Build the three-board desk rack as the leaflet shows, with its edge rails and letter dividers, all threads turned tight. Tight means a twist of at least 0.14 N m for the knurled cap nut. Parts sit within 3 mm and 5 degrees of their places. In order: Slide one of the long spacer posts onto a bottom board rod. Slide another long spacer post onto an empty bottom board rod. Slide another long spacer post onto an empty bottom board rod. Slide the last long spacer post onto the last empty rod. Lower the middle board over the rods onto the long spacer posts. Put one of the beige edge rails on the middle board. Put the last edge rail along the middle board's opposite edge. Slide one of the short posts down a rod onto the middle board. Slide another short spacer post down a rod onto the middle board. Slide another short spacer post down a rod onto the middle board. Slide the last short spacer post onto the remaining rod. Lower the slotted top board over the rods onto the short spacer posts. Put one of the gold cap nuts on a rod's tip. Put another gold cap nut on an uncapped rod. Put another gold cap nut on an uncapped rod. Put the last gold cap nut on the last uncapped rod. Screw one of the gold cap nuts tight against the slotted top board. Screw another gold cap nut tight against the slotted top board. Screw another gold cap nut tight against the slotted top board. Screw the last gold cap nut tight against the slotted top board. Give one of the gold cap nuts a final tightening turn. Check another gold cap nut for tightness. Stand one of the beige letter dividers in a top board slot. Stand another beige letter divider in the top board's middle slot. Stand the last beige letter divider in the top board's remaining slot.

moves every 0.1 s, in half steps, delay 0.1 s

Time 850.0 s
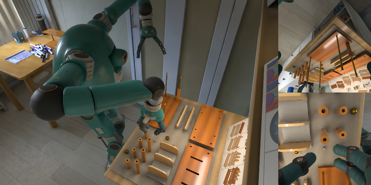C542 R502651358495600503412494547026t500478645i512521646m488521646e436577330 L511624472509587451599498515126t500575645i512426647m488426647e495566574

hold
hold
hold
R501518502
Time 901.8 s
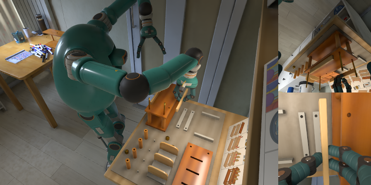C542 R541646407494600503412493548003t500491645i512510646m488510646e490585353 L511624472509587451599498515126t500575645i512426647m488426647e495566574

R457498523499500498500
R468512517
R484512508
R496506501
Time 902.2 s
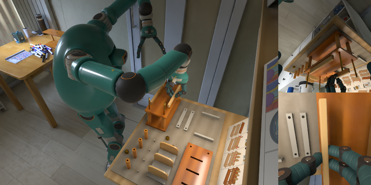C542 R534646410495600503412494548003t500491645i512510646m488510646e488585351 L511624472509587451599498515126t500575645i512426647m488426647e495566574

hold
hold
R501504502501500502500
R501508502501500504500
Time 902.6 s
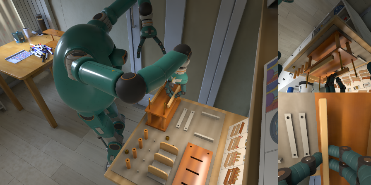C542 R534647410494600503412493548003t500491645i512510646m488510646e488585352 L511624472509587451599498515126t500575645i512426647m488426647e495566574

R501510502501500504500
R501510502501500504500
R501508502
R500504500
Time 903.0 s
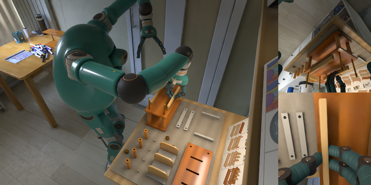C542 R534649410491600504413491548003t500491645i512510646m488510646e489587352 L511624472509587451599498515126t500575645i512426647m488426647e495566574

R500502500
hold
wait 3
R500500500501500502500
hold
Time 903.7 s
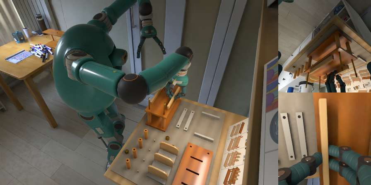C542 R534649410491600504413490548003t500491645i512510646m488510646e489587352 L511624472509587451599498515126t500575645i512426647m488426647e495566574

hold
R500502500
R500504500
R500504500
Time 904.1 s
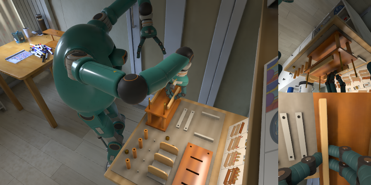C542 R534650410491599504413490548003t500491645i512510646m488510646e489587352 L511624472509587451599498515126t500575645i512426647m488426647e495566574

Rt500526484i500477488m500478488
hold
hold
R500504500
R500506500
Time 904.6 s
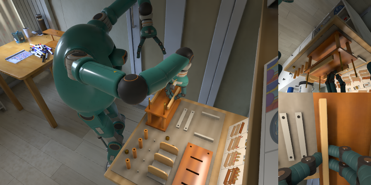C542 R534650410491599504413490548003t500490645i512510646m488510646e489587352 L511624472509587451599498515126t500575645i512426647m488426647e495566574

R500508500
R500508500
hold
R500502500
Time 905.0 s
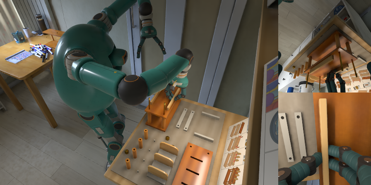C542 R534651410491599504413490548004t500489645i512511646m488510646e489588352 L511624472509587451599498515126t500575645i512426647m488426647e495566574

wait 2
Rt500514493i500488495m500488495
Rt500499500i500499500m500499500
Rt500499500i500501500m500501500
Rt500498500i500503500m500503500
Rt500497500i500504500m500504500
Rt500492500i500508500m500508500
Rt500491500i500508500m500508500
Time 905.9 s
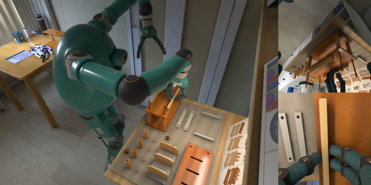C542 R534652410491599504413490548013t500485645i512515646m488515646e489588352 L511624472509587451599498515126t500575645i512426647m488426647e495566574

hold
hold
hold
R499484498
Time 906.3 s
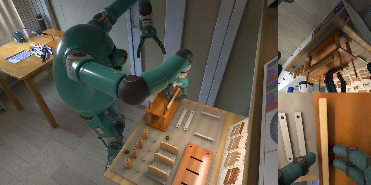C542 R534652410491599504413490548025t500478645i512521646m488521646e489588352 L511624472509587451599498515126t500575645i512426647m488426647e495566574

R497454499
R483434485e479462489
R459432460
R436434439500500500500
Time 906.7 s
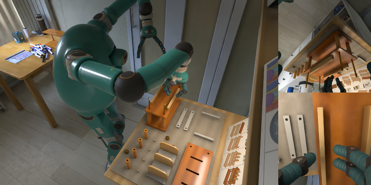C542 R530640406491600504413490548026t500478645i512521646m488521646e484581349 L511624472509587451599498515126t500575645i512426647m488426647e495566574

R426434430499500498500
R426440430
R432452434
R439478442500500500500
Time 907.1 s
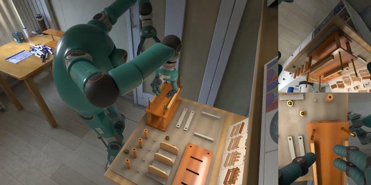C542 R515627391493600504413492548026t500478645i512521646m488521646e465576338 L511624472509587451599498515126t500575645i512426647m488426647e495566574

R450510453499500498500
R458548458
R462584461497500499500
R462606461
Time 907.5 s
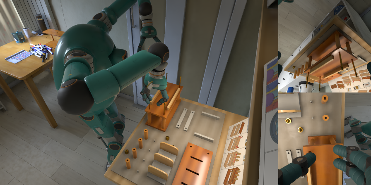C542 R506636382494600503412493548026t500478645i512521646m488521646e450577333 L511624472509587451599498515126t500575645i512426647m488426647e495566574

R462614461499500498500
R466604466499500496500
R477582479
R488552490
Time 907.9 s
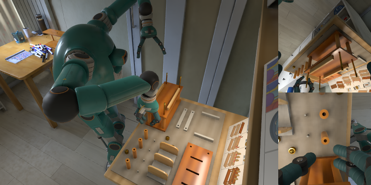C542 R499658375495600503412495548026t500478645i512521646m488521646e443580330 L511624472509587451599498515126t500575645i512426647m488426647e495566574

R496522495
hold
R500500500
hold
R500510500
